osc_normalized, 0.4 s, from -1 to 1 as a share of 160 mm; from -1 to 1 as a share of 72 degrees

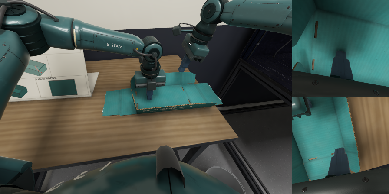R 559 -77 906, 5 24 -97, 96 25 11, 0. L 464 48 815, 0 0 -100, 26 -97 0, 0. Base. Head 8 46. Camera 107 12 1178, 69 10 -71, 14 -99 0

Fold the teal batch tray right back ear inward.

[0.474, -0.188, -0.136, -0.059, -0.087, -0.007, 1.00, 0.000, 0.000, 0.000, 0.000, 0.000, 0.000, 1.00, 0.000, 0.000, 0.000, 0.000, 0.000]
